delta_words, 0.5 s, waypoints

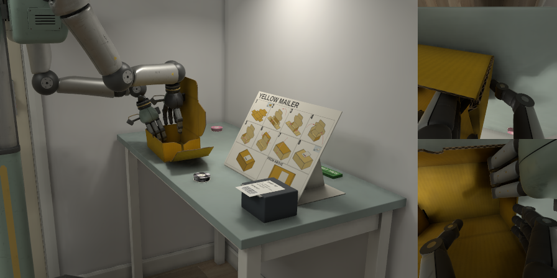R -140 426 1768, 3 99 17, -39 -14 91, 91, tips 0 -55 145, 23 54 147, 0 54 147, -23 54 147. L -217 498 1800, 34 94 -4, -38 18 91, 8, tips 0 11 142, 23 -14 146, 0 -14 146, -23 -15 145. Base. Camera 526, 0 27 96, 100 0 0

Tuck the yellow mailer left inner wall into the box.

R right 1 down 17 near 4 tipaway 0 open 1t500499500i500500500m500500501r500500500 L up 1 away 1 tipaway 0 close 7t500481491i500513495m500517492r500517492 B500500500
